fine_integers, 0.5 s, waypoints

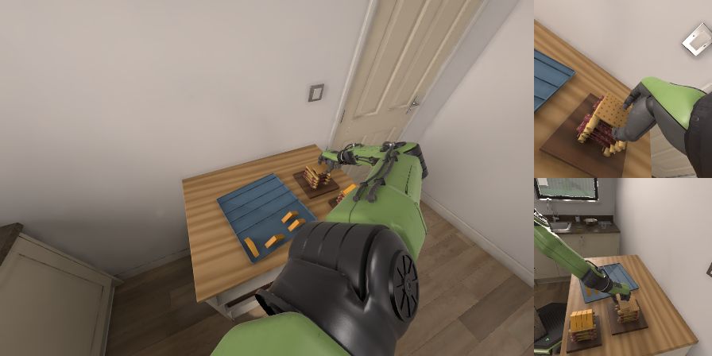R 282 -763 135, 14 -8 -99, 88 -45 16, 26, tips 15 18 124, 15 74 126, 6 45 66, -10 41 59. Base. Head -52 46. Camera 100 -64 750, 43 -55 -72, -79 -61 0
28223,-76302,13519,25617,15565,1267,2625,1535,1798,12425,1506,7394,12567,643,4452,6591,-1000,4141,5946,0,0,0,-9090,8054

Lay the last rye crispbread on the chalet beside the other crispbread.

28279,-76325,11440,25314,14739,1537,1095,1498,2366,12403,1561,6847,12504,645,4453,6581,-998,4143,5938,-3,0,-1,-9081,8055
